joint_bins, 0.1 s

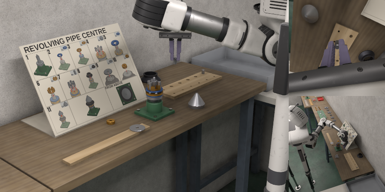R joints -52 107 86 118 74 85 -11, 660 -65 1021, 1 0 -100, 81 58 1, 11. Torso joints 676. Base. Camera -402 1193 1524, 65 -67 -37, -72 -69 -2

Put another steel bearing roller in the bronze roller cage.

113 129 124 133 125 129 126 16 128 128 128 128
